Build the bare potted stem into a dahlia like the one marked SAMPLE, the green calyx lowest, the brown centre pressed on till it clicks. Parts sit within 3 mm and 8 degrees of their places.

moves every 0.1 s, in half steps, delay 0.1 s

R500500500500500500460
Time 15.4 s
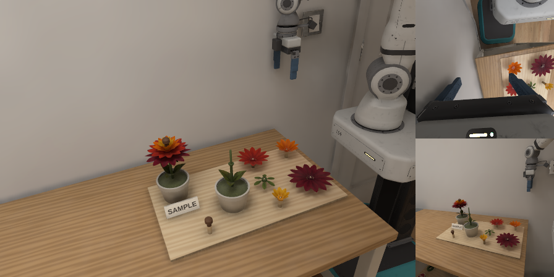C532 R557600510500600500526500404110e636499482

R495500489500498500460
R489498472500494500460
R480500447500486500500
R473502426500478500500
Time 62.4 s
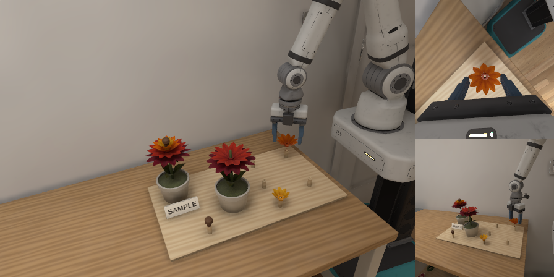C532 R552644468500600500595500469071e600505476

R444434441500490500500
R438434434500488500500
R435434433500486500500
R435434433500486498500
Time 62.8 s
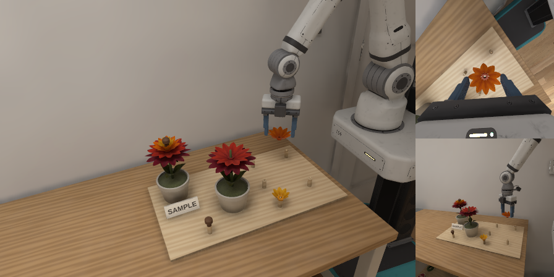C532 R540629455499600500597501476071e604504473

R435434433498484498500
R433434433498484500500
R433438431500484500500
R432442427500484500500
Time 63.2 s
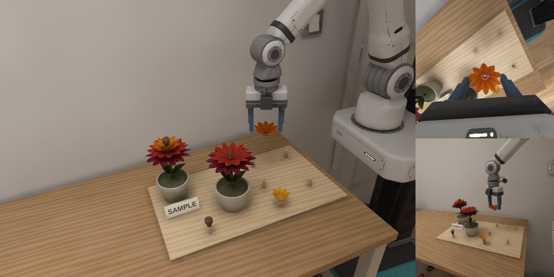C532 R528617443500600500599500486071e601506470

R427454424500486500500
R425466423498488500500
R427484424498490500500
R433496433500492500500
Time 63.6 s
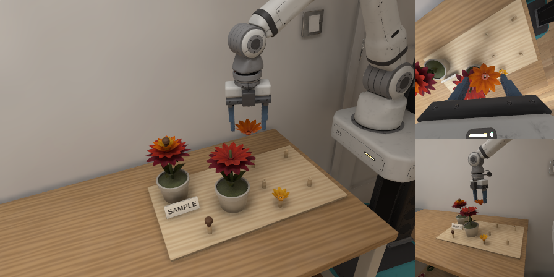C532 R513606427500600500600500496071e591511463

R452504449
R470510468498498502500
R486506485
hold
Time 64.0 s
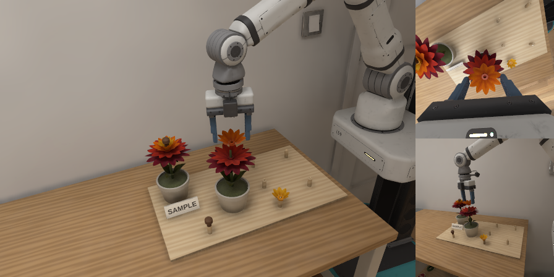C532 R503607416500600500600500500071e582518456

R498500500500500500500
hold
R500500500
hold
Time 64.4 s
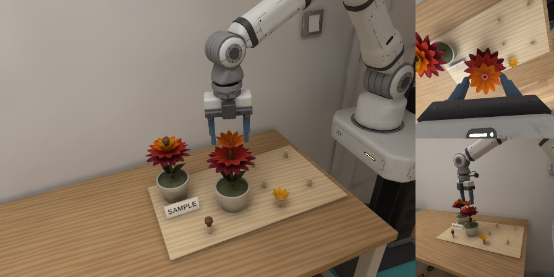C532 R502607415500600500600500500071e581519455

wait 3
R500506502
R500512502
R500514502
R500512500
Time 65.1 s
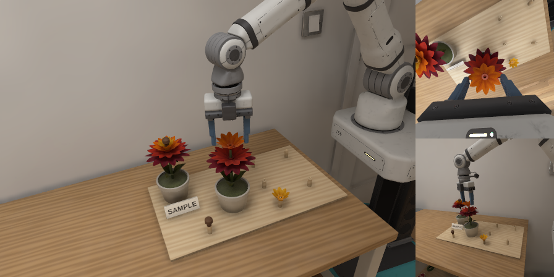C532 R502609415500600500600500500071e581519455

R500514500
R500516500
R500518500
R500518500
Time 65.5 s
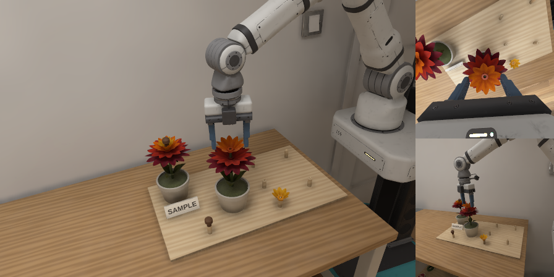C532 R502612415500600500600500500071e580520455

R502516500
R500514500
R500508500
R500504502
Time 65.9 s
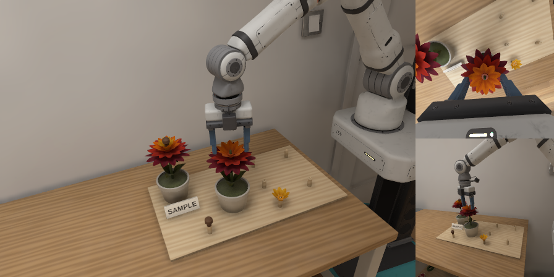C532 R502615415500600500600500500071e579520454

hold
hold
hold
R500500500500500500510
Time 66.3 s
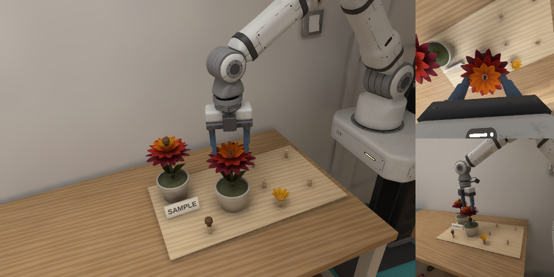C532 R502616415500600500600500500071e579520454

hold
hold
hold
hold
hold
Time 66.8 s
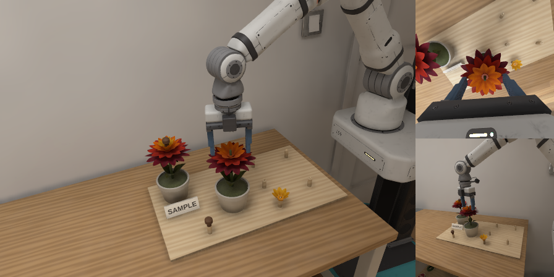C532 R502616415500600500600500500081e579520454

R500496500
R500488500
R502478500
R502472500
R500470500
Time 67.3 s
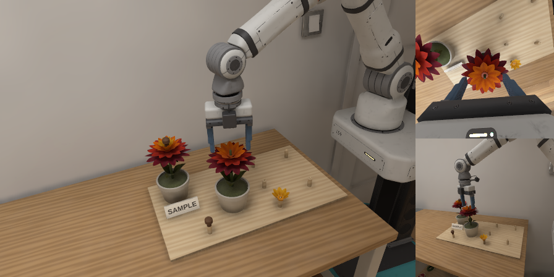C532 R502613415500600500600500500081e579520455

R500480500
hold
hold
hold
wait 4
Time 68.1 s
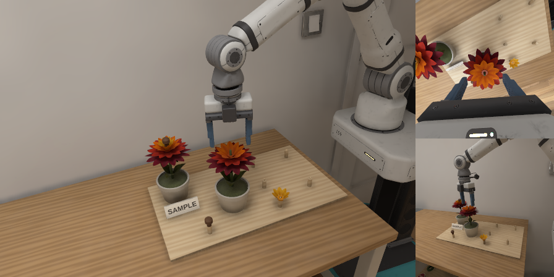C532 R502609415500600500600500500081e581519455

hold
R518500498500504500500
R538498495500512500500
R557494491500520500500
R570496490500528500500
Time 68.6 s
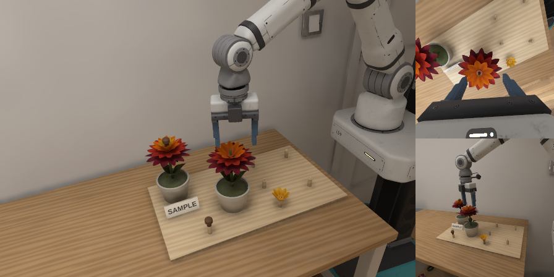C532 R507609415500600500600500494081e583517455

R573496489500532500500
R571496488500534500500
R565498489500536500500
R557502491500536498500
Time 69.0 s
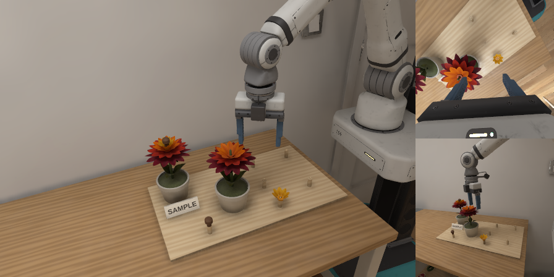C532 R524609412499600500595501468081e595510458

R550506493500536498500
R542514495500536500500
R534522496500536500500
R528532496500536500500
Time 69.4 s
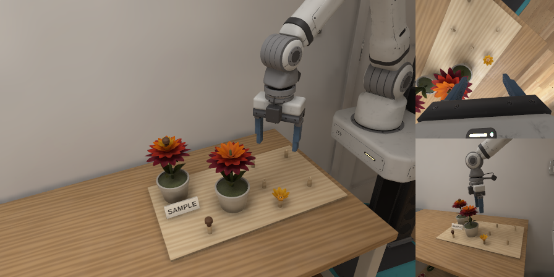C532 R533611411499600500583501444081e600508458

R518542496500536498500
R510550498500536498500
R504556499500536500500
R502562502500536500500
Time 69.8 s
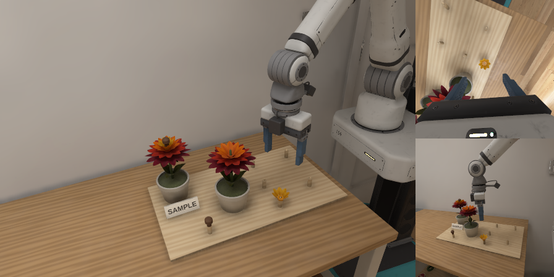C532 R536622410500600500565500424081e598510456

R500568500500534500500
R498574500500534500500
R500578500500532500500
R500576500500526500500
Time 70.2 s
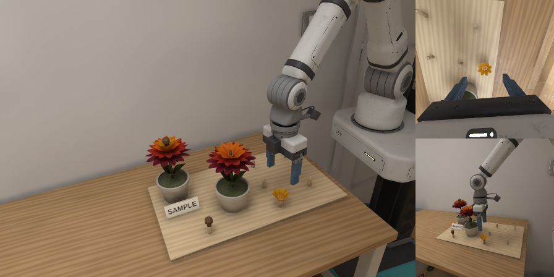C532 R536637410500600500544500410081e591515451

R500560500500516500500
R500538500
R500518500
hold
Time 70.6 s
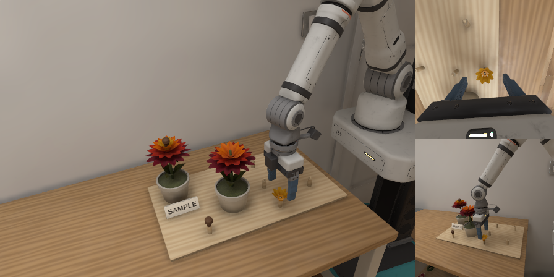C532 R536647410500600500538500407081e586519447

R500500500
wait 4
R500504500500502500479
R500510500500504500500
R500516500
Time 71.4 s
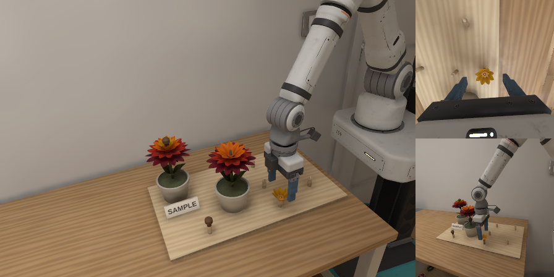C532 R535647410500600500537500407081e586519447

R500518500
R500514500
R500510500
hold
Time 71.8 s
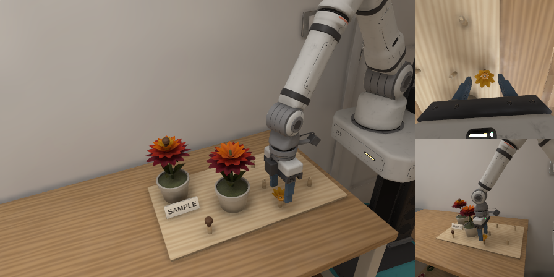C532 R535651410500600500536500407060e584520446

hold
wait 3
R500500500500500500485
hold
hold
